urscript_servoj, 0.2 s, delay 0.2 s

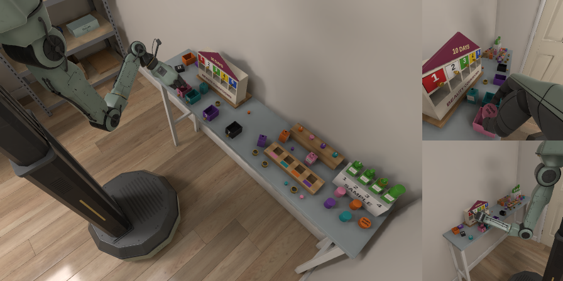R joints -32 5 107 -48 -103 116, 555 90 85, 50 1 -86, 2 -100 0, 20, tips 20 29 149, 20 82 150, 8 54 76, -14 52 67. Torso joints 689. Base. Camera 72 -767 1008, 34 44 -83, 77 -63 -2
servoj([-0.5542, 0.0788, 1.8745, -0.8361, -1.7964, 2.0218])
rq_move(212)
set_thumb([0.020, 0.029, 0.149])
set_index([0.020, 0.082, 0.150])
set_middle([0.008, 0.054, 0.076])
set_ring([-0.014, 0.052, 0.067])
set_torso([0.689])
set_base([0.000, 0.000, 0.0000])

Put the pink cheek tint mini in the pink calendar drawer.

servoj([-0.5546, 0.0746, 1.8665, -0.8283, -1.7848, 2.0302])
rq_move(246)
set_thumb([0.021, 0.039, 0.147])
set_index([0.022, 0.071, 0.148])
set_middle([0.008, 0.053, 0.077])
set_base([0.000, 0.000, -0.0001])
